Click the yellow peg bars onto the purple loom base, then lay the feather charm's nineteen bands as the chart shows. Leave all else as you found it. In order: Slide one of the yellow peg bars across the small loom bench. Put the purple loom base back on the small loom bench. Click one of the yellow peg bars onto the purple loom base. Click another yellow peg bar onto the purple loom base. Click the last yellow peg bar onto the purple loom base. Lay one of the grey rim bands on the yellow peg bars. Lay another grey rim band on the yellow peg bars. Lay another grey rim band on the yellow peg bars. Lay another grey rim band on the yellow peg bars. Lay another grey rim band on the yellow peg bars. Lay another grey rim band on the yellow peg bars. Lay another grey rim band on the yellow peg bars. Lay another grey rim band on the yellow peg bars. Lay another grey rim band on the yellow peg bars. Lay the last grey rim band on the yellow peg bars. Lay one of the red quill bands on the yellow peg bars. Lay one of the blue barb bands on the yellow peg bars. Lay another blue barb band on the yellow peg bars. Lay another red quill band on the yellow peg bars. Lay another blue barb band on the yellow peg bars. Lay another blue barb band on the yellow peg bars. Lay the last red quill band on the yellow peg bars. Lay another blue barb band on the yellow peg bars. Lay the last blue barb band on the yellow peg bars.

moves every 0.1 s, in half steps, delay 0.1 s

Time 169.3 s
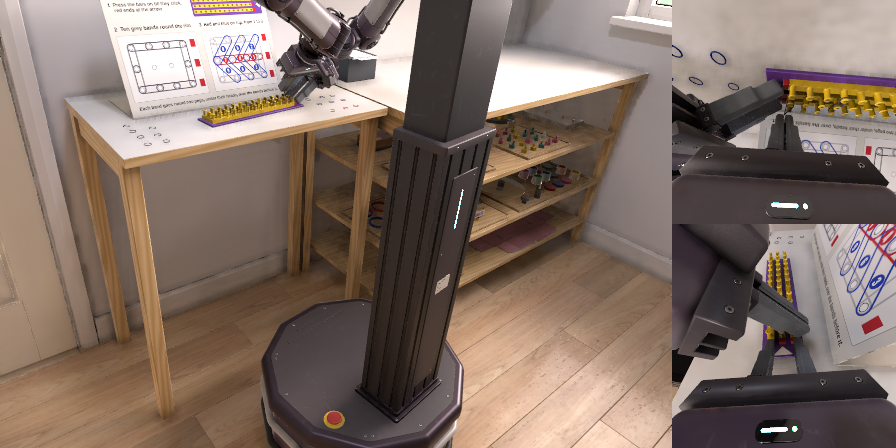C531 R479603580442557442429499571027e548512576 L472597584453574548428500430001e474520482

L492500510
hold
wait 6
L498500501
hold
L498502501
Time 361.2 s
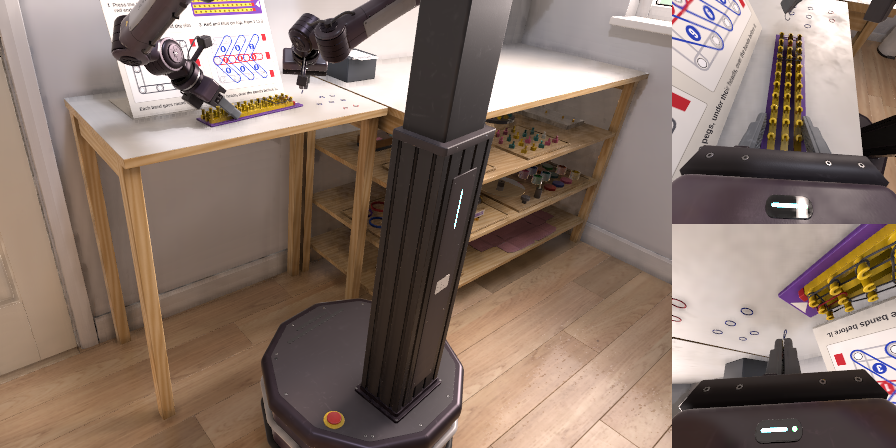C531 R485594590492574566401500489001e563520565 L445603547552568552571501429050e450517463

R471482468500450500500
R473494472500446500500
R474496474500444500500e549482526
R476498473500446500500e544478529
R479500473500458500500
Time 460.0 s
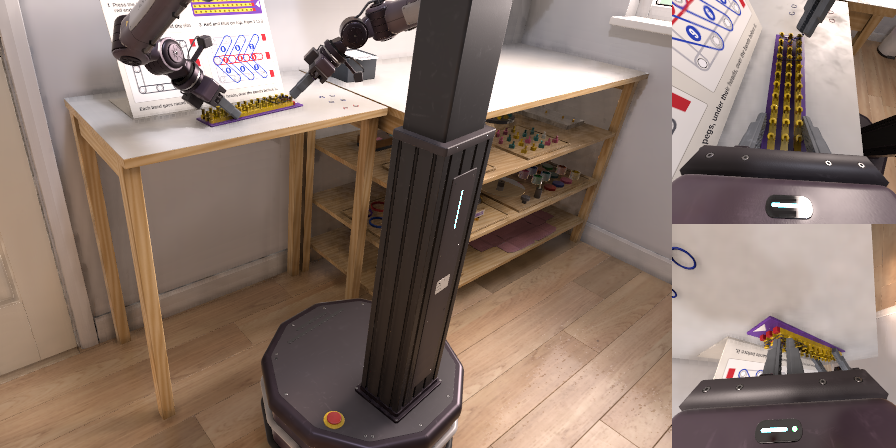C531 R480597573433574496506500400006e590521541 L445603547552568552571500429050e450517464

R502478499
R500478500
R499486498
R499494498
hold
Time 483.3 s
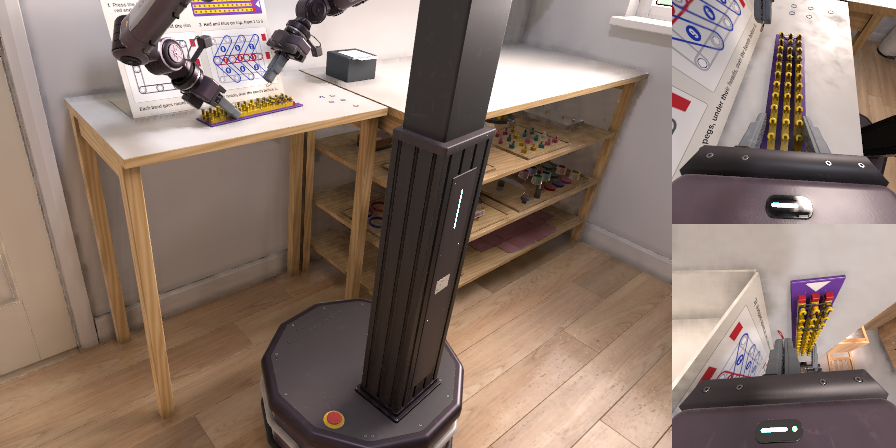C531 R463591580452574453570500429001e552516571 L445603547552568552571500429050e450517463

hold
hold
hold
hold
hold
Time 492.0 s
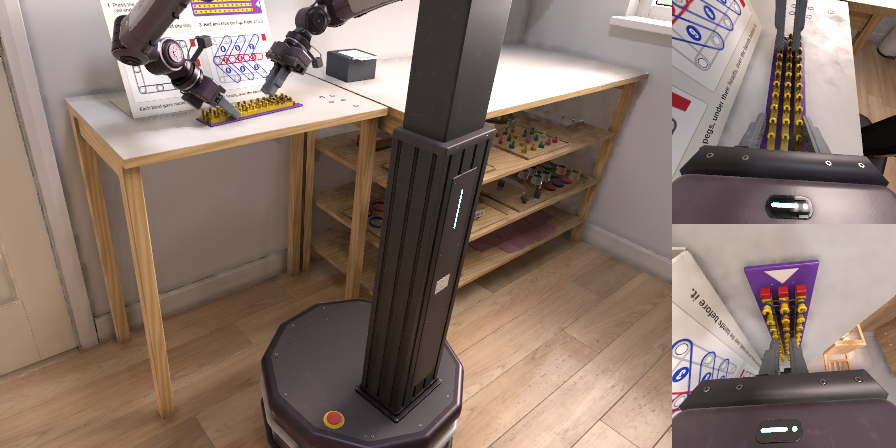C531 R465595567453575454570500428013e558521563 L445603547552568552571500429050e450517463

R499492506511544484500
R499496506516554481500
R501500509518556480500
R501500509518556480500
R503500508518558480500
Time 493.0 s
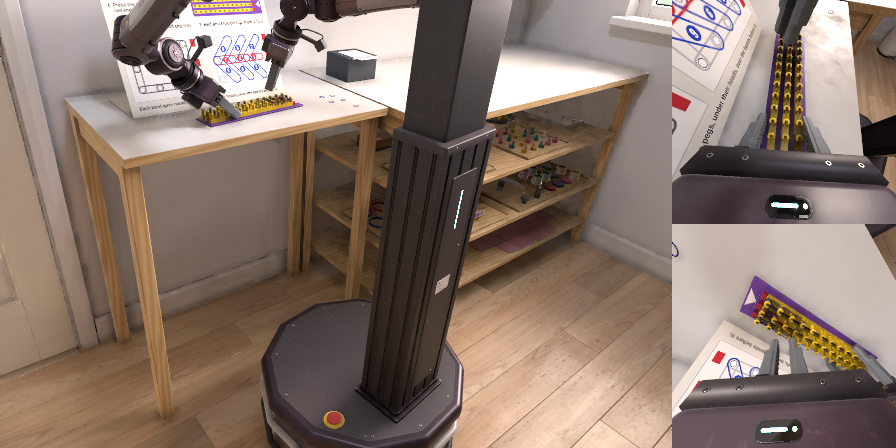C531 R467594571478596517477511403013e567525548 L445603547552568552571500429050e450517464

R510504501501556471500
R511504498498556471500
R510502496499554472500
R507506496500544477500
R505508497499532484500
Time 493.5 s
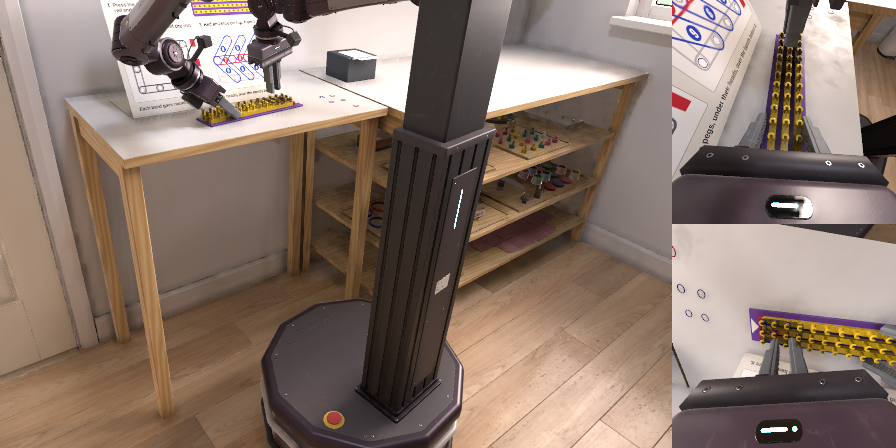C531 R469595570512597519437522426013e550523550 L445603547552568552571500429050e450517463

R504510500499518491500
R503510501
hold
hold
hold
hold
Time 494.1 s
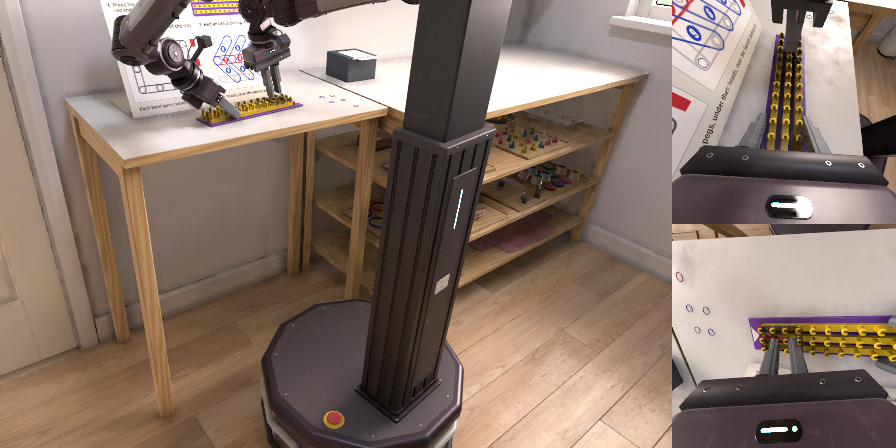C531 R469597570517597518432525431013e546522549 L445603547552568552571500429050e450517463

hold
R501502502
hold
hold
hold
R500500500500500500497
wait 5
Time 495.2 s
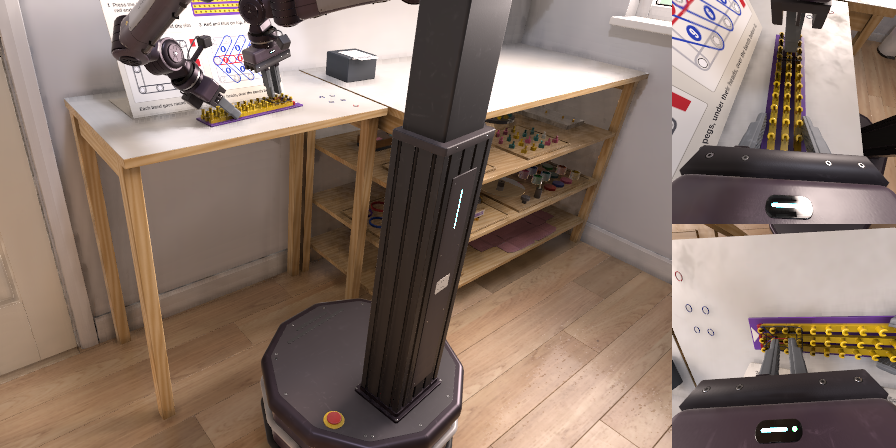C531 R469597570517597518432525431010e546522549 L445603547552568552571500429050e450517463

hold
R503502501
R503504501
R501506502
R500506500
R498504497
R497502495498500501500
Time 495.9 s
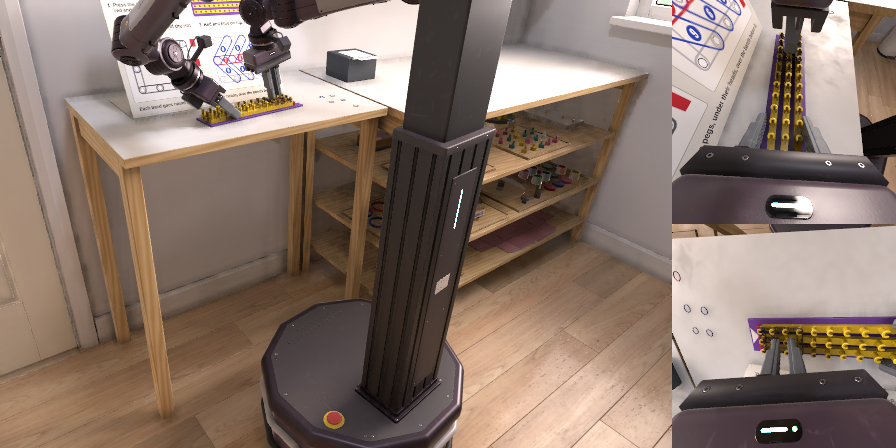C531 R470598570517597518432525431010e546522549 L445603547552568552571500429050e450517463

R496502498489500509500
R499504498479500520500
R499504498477500524500
R499504498480500522500
R500504500487500513500
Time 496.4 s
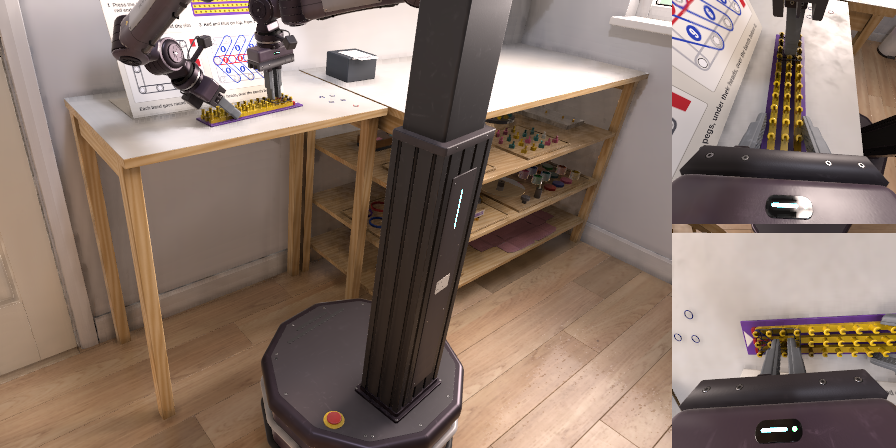C531 R469599570504600503430505429010e551524540 L445603547552568552571500429050e450517463

R500506500
R500508500
R500508500
R500508500
R502510499
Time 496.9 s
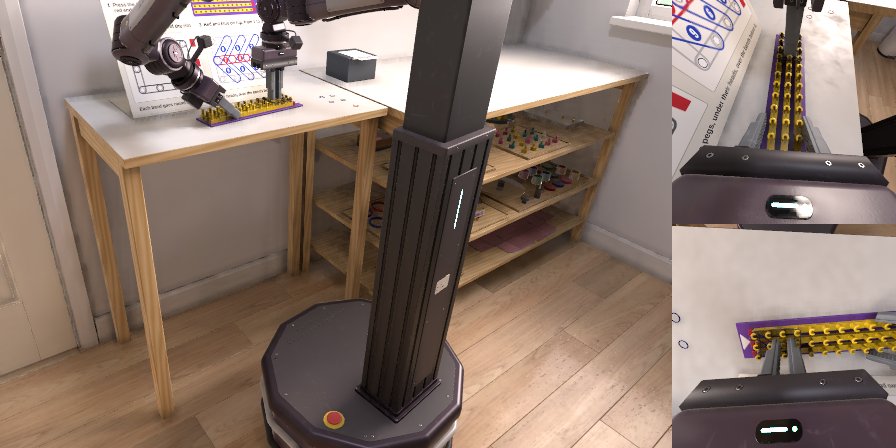C531 R469600570500600500430500429010e551524539 L445603547552568552571500429050e450517464

hold
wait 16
R502504499
R502500499
R500498500
R500496500
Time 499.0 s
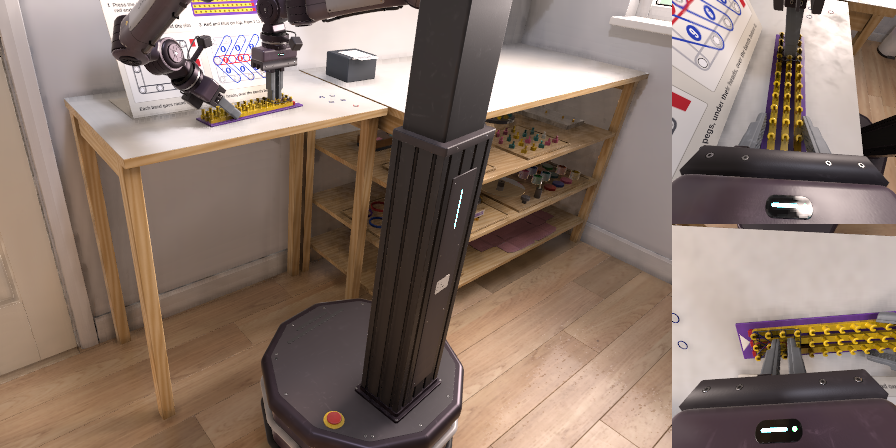C531 R469601570501600500430500429010e551524539 L445603547552568552571500429050e450517463

R500492500
R499492498
R500490500
R500486500
R502482499
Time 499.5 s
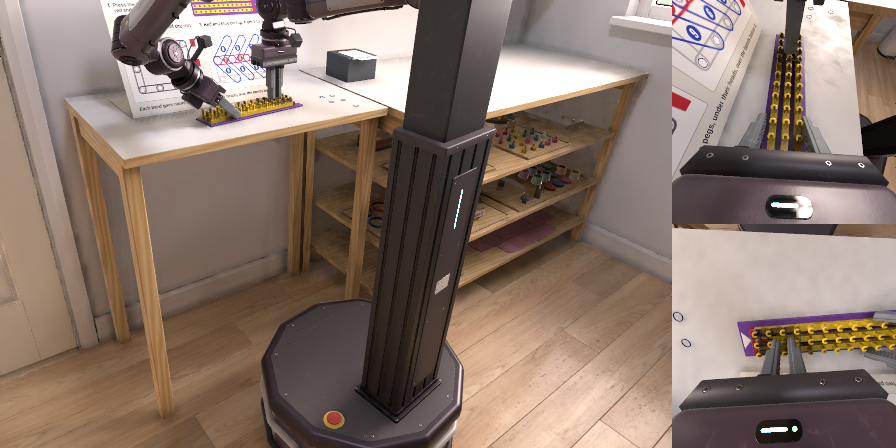C531 R469598570500600500430500429010e551525539 L445603547552568552571500429050e450517463

R503482501501502502503
R512488512507510507500
R522496529515520512500
R538502547524532520500
R548502559531542528500
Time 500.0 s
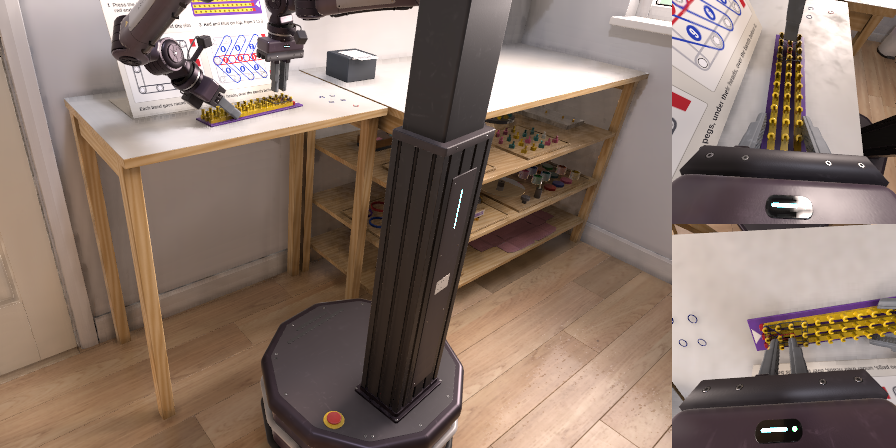C531 R474595576492599512420500440013e562525539 L445603547552568552571500429050e450517463

R555500562532546529500
R554498565535546530500
R556498564535548530500
R555498562534546528500
R553498559533544527500
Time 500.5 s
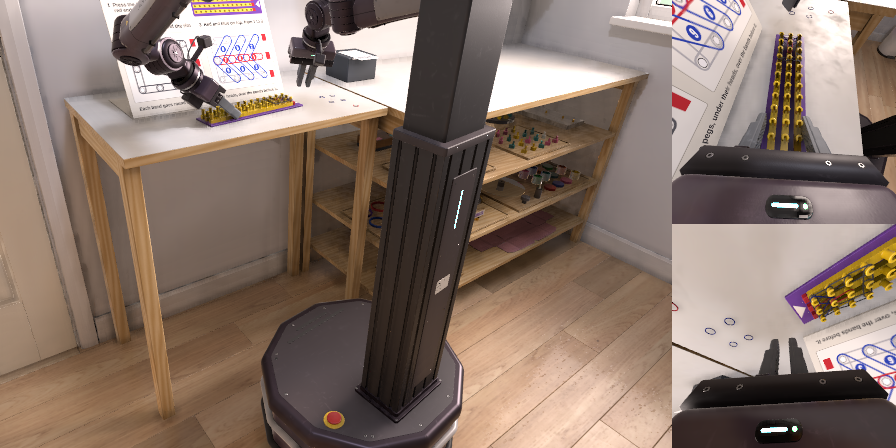C531 R489595593479585549403488479013e580524539 L445603547552568552571500429050e450517464

R549504552529538524496
R534518536520526518500
R518530517511514510500
R507528507
R501520502
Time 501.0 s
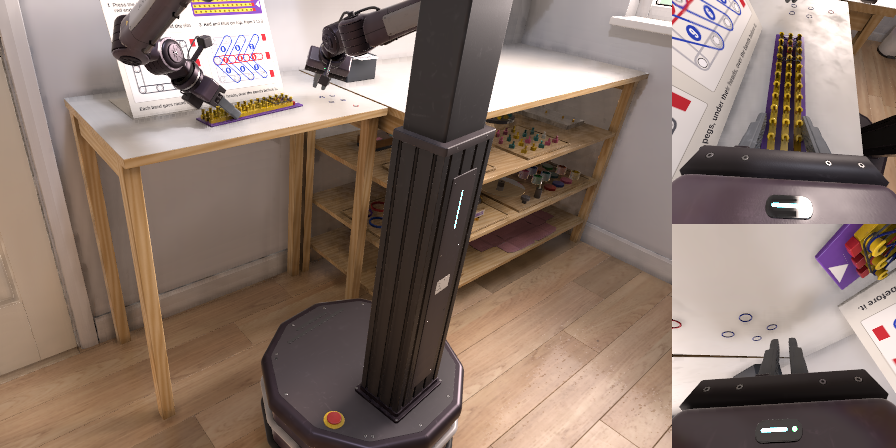C531 R497600602480572566403476497008e580524536 L445603547552568552571500429050e450517464

R500512500500500500500
hold
hold
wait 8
R499500498500500500505
hold
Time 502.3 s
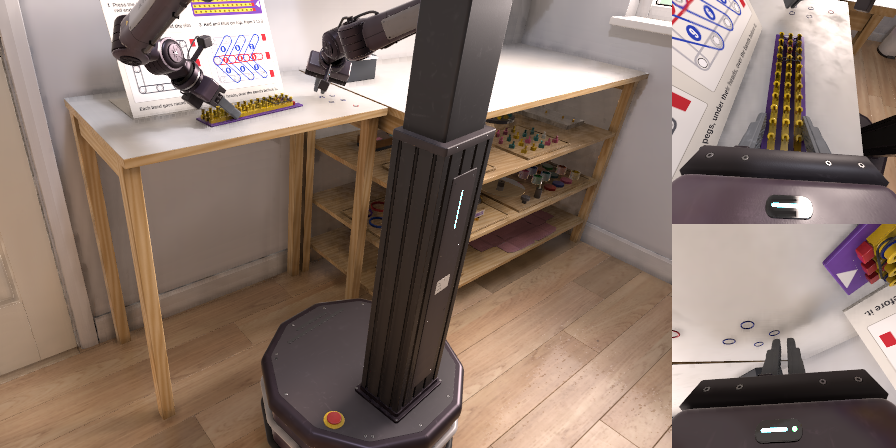C531 R497601602480572566403476497008e580524536 L445603547552568552571500429050e450517464

hold
hold
hold
hold
R500500500500500500495
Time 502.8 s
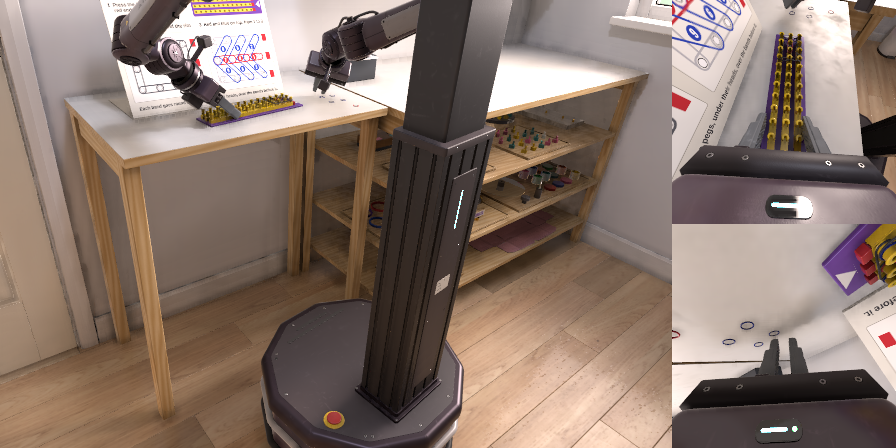C531 R497601601480572566403476497013e580524536 L445603547552568552571500429050e450517464

hold
hold
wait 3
R500504500
R500510500
R500512500502502499500
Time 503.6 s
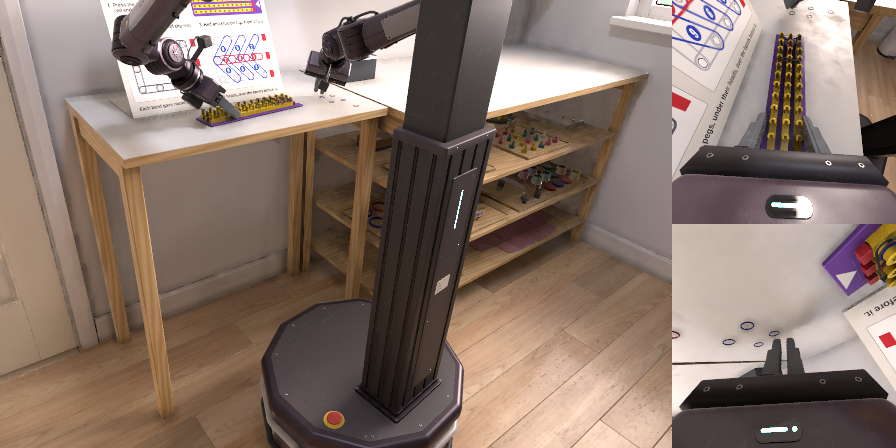C531 R497602601480572566403476497007e579524536 L445603547552568552571500429050e450517464

R503508501
R503504501500500493500
R506504501499500484500
R502502499500500477500
R499504498500500474500
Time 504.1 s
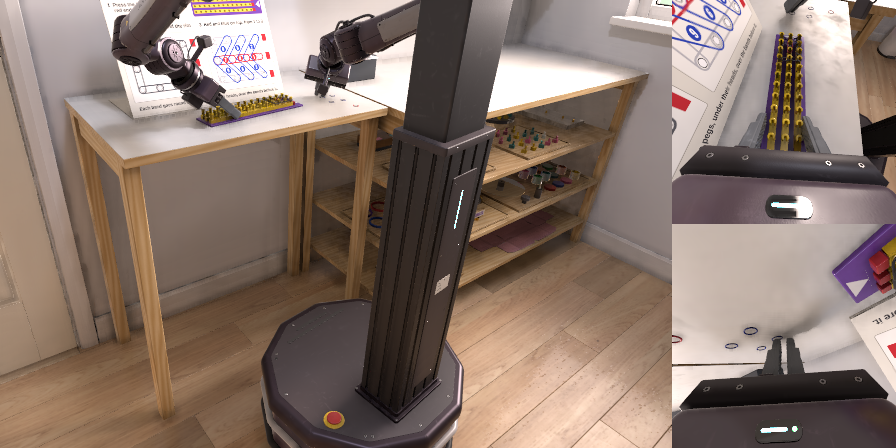C531 R498604602487573567401484497007e574525537 L445603547552568552571500429050e450517464

R500504500502500477500
R500502500501500483500
R500502500499500491500
hold
hold
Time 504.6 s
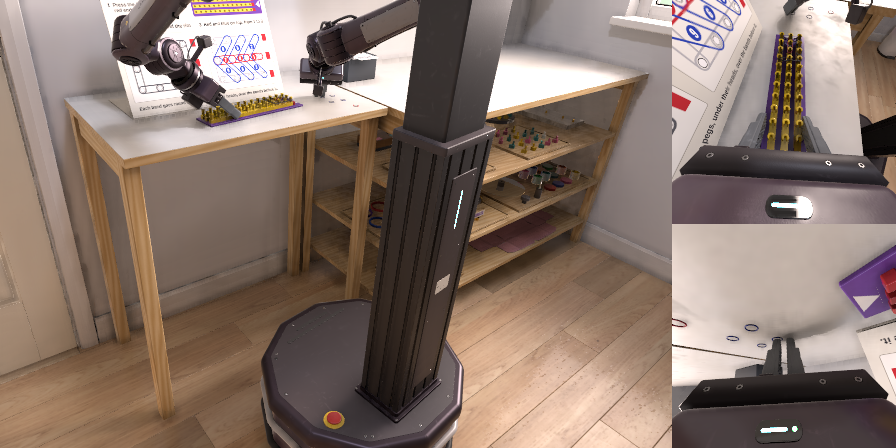C531 R498604601498574567400500497007e568525538 L445603547552568552571500429050e450517464

R500502500500500500497
hold
hold
hold
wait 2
R500488500
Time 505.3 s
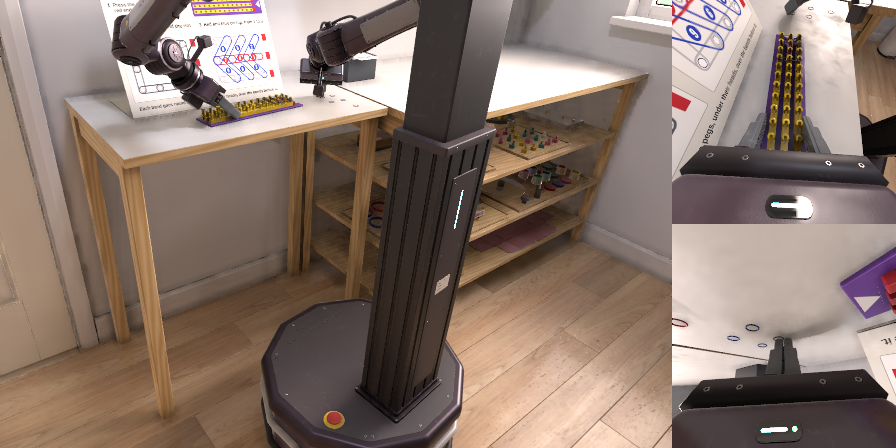C531 R498604601498574567400500497001e568525538 L445603547552568552571500429050e450517464

R496472498
R487452487500494500500e514498508
R474442474500486500500
R460452459500472500500
R447466448500460500500
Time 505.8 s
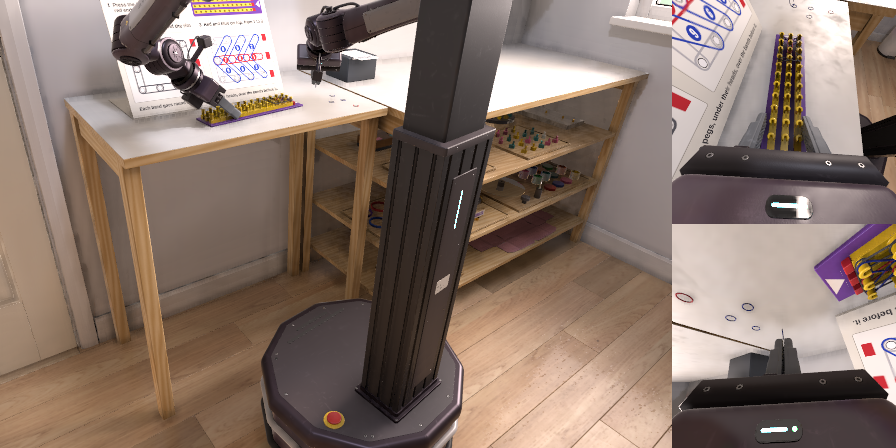C531 R492593596490574566401500485001e573525539 L445603547552568552571500429050e450517464

R441482442500452500500
R440492441500446500500
R440496441500444500500
R443498441500446500500e524494527
R451502448500456500500
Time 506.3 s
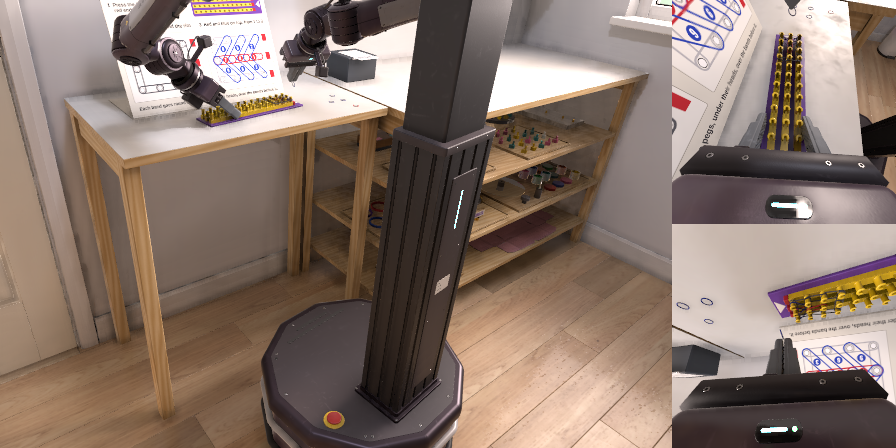C531 R476590580460575554420501440001e579523542 L445603547552568552571500429050e450517464

R460502459500468500500
R474504474499484503500
R487504487
R496504493
R499502498500500500500
